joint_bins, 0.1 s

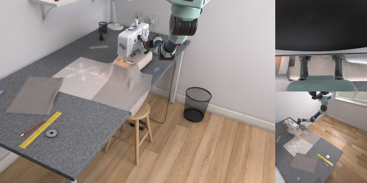R joints 58 36 53 44 -66 -69, 455 -461 93, 74 0 -67, 0 -100 0, 56. Torso joints 347. Base. Camera -309 1245 969, 32 -77 -55, -90 -43 8

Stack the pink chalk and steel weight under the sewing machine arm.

130 125 135 127 123 130 148 128 128 128 128
